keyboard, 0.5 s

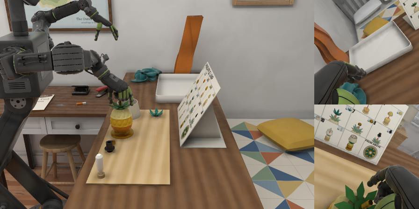R -162 485 1227, 3 99 13, 97 1 -25, 55, tips 15 -1 124, 15 94 125, 6 44 74, -10 41 66, -22 40 60. L -302 306 1786, 0 100 0, -99 0 -11, 96, tips 15 12 123, 21 -106 124, 4 -106 125, -13 -107 122, -28 -104 102. Base. Camera 650, 0 38 93, 100 1 0

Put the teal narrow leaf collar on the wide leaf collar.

R> d46 r7 w60 k2 q3
